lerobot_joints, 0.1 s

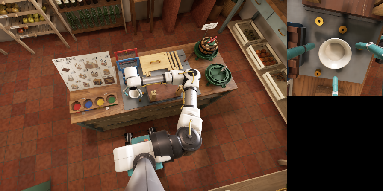R joints 76 31 -90 118 74 -90 -73, 481 -26 65, 0 0 -100, -94 34 0, 114, tips 0 -63 199, 55 32 200, -55 32 200. Torso joints 374. Base. Camera 54 -18 1073, 35 -7 -93, -21 -98 0
{"j1.pos": 75.9, "j2.pos": 30.9, "j3.pos": -89.8, "j4.pos": 117.8, "j5.pos": 74.5, "j6.pos": -89.6, "j7.pos": -73.5, "grip.pos": 65, "thumb_x.pos": 0.0, "thumb_y.pos": -63.3, "thumb_z.pos": 199.5, "index_x.pos": 55.0, "index_y.pos": 31.5, "index_z.pos": 199.6, "middle_x.pos": -54.7, "middle_y.pos": 31.8, "middle_z.pos": 199.9, "t1.pos": 374.0, "forward.pos": 0.0, "left.pos": 0.0, "turn_left.pos": 0.0}

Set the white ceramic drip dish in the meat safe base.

{"j1.pos": 74.2, "j2.pos": 30.7, "j3.pos": -91.2, "j4.pos": 116.7, "j5.pos": 72.1, "j6.pos": -88.0, "j7.pos": -73.9, "grip.pos": 66, "thumb_x.pos": 0.0, "thumb_y.pos": -63.5, "thumb_z.pos": 199.5, "index_x.pos": 55.5, "index_y.pos": 31.3, "index_z.pos": 199.6, "middle_x.pos": -55.0, "middle_y.pos": 32.0, "middle_z.pos": 199.9, "t1.pos": 373.9, "forward.pos": 0.0, "left.pos": -0.1, "turn_left.pos": 0.0}
